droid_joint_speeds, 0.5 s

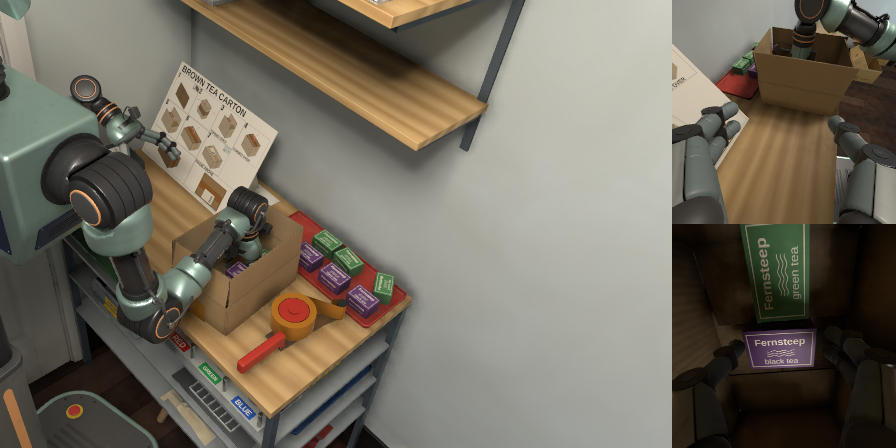R joints 2 5 107 5 -106 98, 428 -260 40, 3 0 -100, -11 -99 0, 88, tips 0 -53 145, 12 52 147, -12 52 147. L joints 7 -2 114 59 -101 28, 444 26 223, 8 -86 -50, -100 -9 0, 99, tips 0 59 146, 12 -58 147, -12 -58 147. Torso joints 832. Base. Camera -431 -835 1178, 69 29 -67, 51 -84 16

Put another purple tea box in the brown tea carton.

[-0.14, 0.03, 0.70, -0.05, -0.03, 0.04, 0.30, 0.000, 0.000, 0.000, 0.000, 0.000, 0.000, 0.000, 0.000, 0.000, 0.00, 0.00, -0.01, 0.00, 0.00, 0.00, 0.21, 0.000, 0.000, 0.000, 0.000, 0.000, 0.000, 0.000, 0.000, 0.000, 0.000, 0.000, 0.000, 0.000]
